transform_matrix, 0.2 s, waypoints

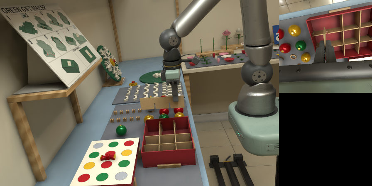R 370 100 186, 0 0 -100, 10 99 0, 2. Base. Camera 384 972 551, 13 -93 -35, -99 -8 -14
matrix: -0.995 0.105 0.004 0.370 0.105 0.995 -0.002 0.100 -0.004 -0.001 -1.000 0.186; gripper: 0.002
base: 0.000 0.000 0.000

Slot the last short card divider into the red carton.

matrix: -0.980 0.199 0.004 0.363 0.199 0.980 -0.002 0.114 -0.004 -0.001 -1.000 0.150; gripper: 0.000
